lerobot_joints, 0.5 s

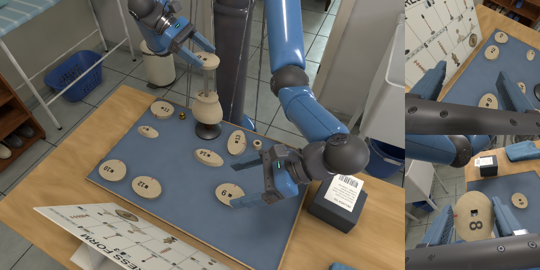R joints -29 11 138 51 -103 152, 343 121 333, -1 86 -51, 100 1 0, 62. L joints 33 42 72 61 -110 107, 640 362 271, 35 -76 -55, -91 -42 0, 82. Torso joints 698. Base. Camera 929 463 821, -53 -33 -78, -48 88 -5
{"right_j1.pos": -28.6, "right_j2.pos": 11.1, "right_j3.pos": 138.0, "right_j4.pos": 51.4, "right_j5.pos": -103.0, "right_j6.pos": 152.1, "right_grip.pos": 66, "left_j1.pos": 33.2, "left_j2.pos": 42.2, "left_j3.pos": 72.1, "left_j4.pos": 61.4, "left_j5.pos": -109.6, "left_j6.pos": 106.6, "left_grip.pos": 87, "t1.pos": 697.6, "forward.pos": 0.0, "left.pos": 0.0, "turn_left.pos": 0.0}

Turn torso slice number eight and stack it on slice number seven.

{"right_j1.pos": -28.5, "right_j2.pos": 3.1, "right_j3.pos": 133.6, "right_j4.pos": 49.9, "right_j5.pos": -95.1, "right_j6.pos": 142.5, "right_grip.pos": 58, "left_j1.pos": 33.2, "left_j2.pos": 42.2, "left_j3.pos": 72.0, "left_j4.pos": 61.4, "left_j5.pos": -109.6, "left_j6.pos": 106.6, "left_grip.pos": 87, "t1.pos": 697.5, "forward.pos": 0.0, "left.pos": 0.1, "turn_left.pos": 0.0}
